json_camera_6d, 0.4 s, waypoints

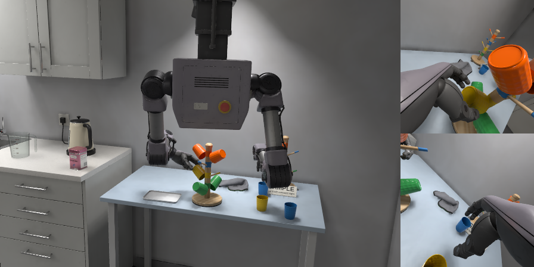R 314 206 1826, -4 90 44, -4 -44 90, 73, tips 15 3 125, 25 91 126, 5 91 126, -11 40 66, -27 38 60. L -26 183 1923, 62 65 -44, -59 1 -81, 60, tips 15 -9 124, 24 -84 125, 5 -84 125, -12 -41 59, -27 -39 54. Base. Camera 1568, 3 -98 -22
{"right": {"position": [0.314, 0.206, 1.826], "rotation": [-0.998, -0.017, -0.053, -0.039, -0.443, 0.896], "gripper": 0.073, "thumb": [0.015, 0.003, 0.125], "index": [0.025, 0.091, 0.126], "middle": [0.005, 0.091, 0.126], "ring": [-0.011, 0.040, 0.066], "little": [-0.027, 0.038, 0.060]}, "left": {"position": [-0.026, 0.183, 1.923], "rotation": [0.522, -0.762, -0.383, -0.586, 0.006, -0.810], "gripper": 0.060, "thumb": [0.015, -0.009, 0.124], "index": [0.024, -0.084, 0.125], "middle": [0.005, -0.084, 0.125], "ring": [-0.012, -0.041, 0.059], "little": [-0.027, -0.039, 0.054]}, "base": [0.000, 0.000, 0.000]}

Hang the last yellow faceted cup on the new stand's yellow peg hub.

{"right": {"position": [0.313, 0.210, 1.824], "rotation": [-0.999, -0.016, -0.052, -0.040, -0.432, 0.901], "gripper": 0.074, "thumb": [0.015, 0.003, 0.125], "index": [0.024, 0.091, 0.126], "middle": [0.005, 0.090, 0.126], "ring": [-0.011, 0.040, 0.066], "little": [-0.027, 0.038, 0.060]}, "left": {"position": [-0.029, 0.179, 1.926], "rotation": [0.522, -0.762, -0.383, -0.586, 0.006, -0.810], "gripper": 0.064, "thumb": [0.015, -0.007, 0.124], "index": [0.024, -0.086, 0.125], "middle": [0.005, -0.087, 0.125], "ring": [-0.012, -0.040, 0.065], "little": [-0.027, -0.038, 0.059]}, "base": [0.000, 0.000, 0.000]}
